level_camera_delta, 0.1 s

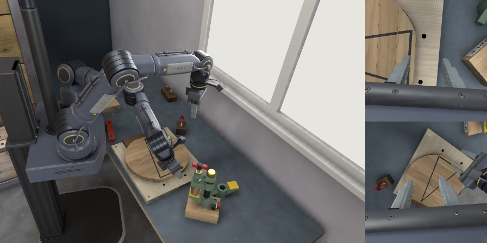R 114 693 961, 2 100 0, -34 0 -94, 45. L 52 931 845, 35 91 23, 55 0 -84, 55. Base. Camera 1020, 5 61 79, 100 -9 0

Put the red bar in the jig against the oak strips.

R501500500 L501500500 B498499500
